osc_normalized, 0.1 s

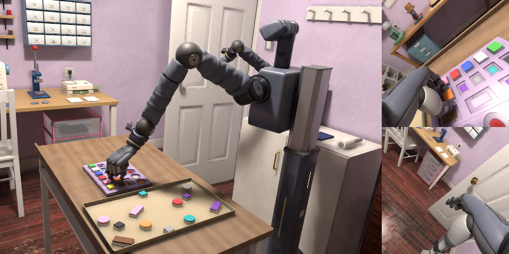R 540 -184 313, 0 0 -100, 100 0 0, 96, tips 15 -12 123, 21 106 124, 4 106 125, -13 107 122, -28 104 102. L 287 713 32, 0 0 -100, -20 -98 0, 11, tips 15 -28 124, 16 -64 125, 7 -45 63, -10 -43 56, -22 -42 51. Camera -648 1389 616, 63 -72 -30, -74 -67 8

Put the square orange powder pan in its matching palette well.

[0.000, 0.000, 0.000, 0.000, 0.000, 0.000, -1.00, 0.000, 0.000, 0.000, 0.000, 0.000, 0.000, 0.000, 0.000, 0.000, 0.000, 0.000, 0.000, 0.000, 0.000, 0.000, 0.001, 0.001, 0.004, 0.000, 0.000, 0.000, 1.00, -0.003, 0.026, 0.006, -0.005, -0.025, 0.006, 0.000, 0.000, 0.000, 0.000, 0.000, 0.000, 0.000, 0.000, 0.000]
